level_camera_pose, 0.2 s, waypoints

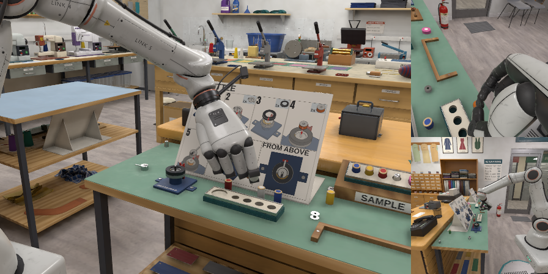R 109 346 772, 36 92 13, 20 6 -98, 5, tips 24 47 154, 26 83 156, 9 64 89, -14 61 79, -31 60 72. Camera 447, 1 31 95, 100 -2 0
R527587443536592513520506402005t500500500i500500500m500500500r500500500l500500500

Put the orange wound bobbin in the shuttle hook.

R517586450533593516530505405000t501507497i501493497m500499501l501500500
